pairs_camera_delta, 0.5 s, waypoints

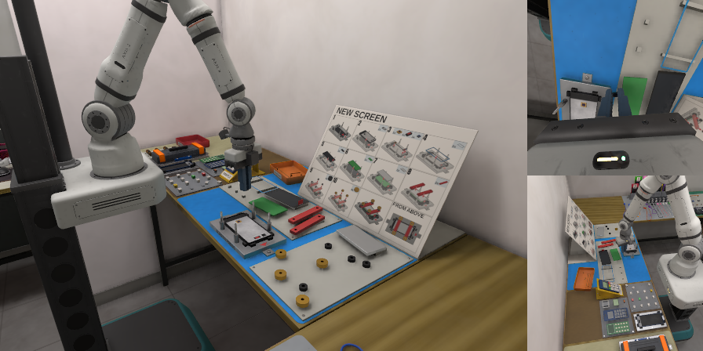R -55 31 1021, 3 93 38, 65 -30 69, 9. Base. Camera 1305, -3 -93 -37

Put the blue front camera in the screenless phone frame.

position x=+42 y=+29 z=-141 rotation rx=+0.0 ry=+12.2 rz=+4.9 grip=-3 | base forward=+0 left=+0 turn_left=+0.0
